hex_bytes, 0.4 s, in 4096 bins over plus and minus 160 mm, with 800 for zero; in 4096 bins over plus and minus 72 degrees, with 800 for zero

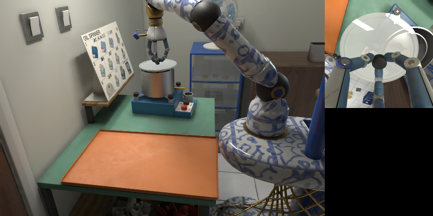R -34 312 1135, 1 100 0, 17 0 99, 23, tips 0 -19 146, 18 10 147, -17 10 146. Base. Camera 594, -2 44 90, 100 4 0

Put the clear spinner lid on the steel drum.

8E2B8F80580F7FC7FEF0C80080080080080080081180E7FD800800800
